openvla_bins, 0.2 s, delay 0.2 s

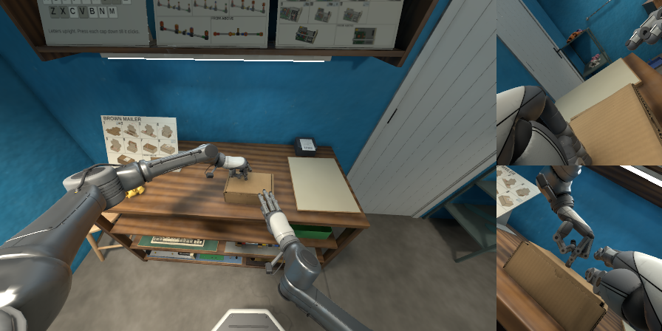R 77 221 666, -16 22 96, -22 -96 18, 40, tips 30 105 101, 29 155 104, 4 166 110, -18 153 109. L -12 60 799, 34 64 69, -93 35 13, 0, tips 22 -47 87, 19 -49 134, 7 -47 81, -11 -43 72. Base. Head 1 43. Camera 1505, 0 -73 -69

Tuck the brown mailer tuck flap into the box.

160 117 115 128 128 128 98 128 128 128 128 128 128 128 128 128 128 128 128 128 129 129 128 128 128 0 128 128 128 128 128 127 128 128 128 128 128 128 128 128 128 128 128
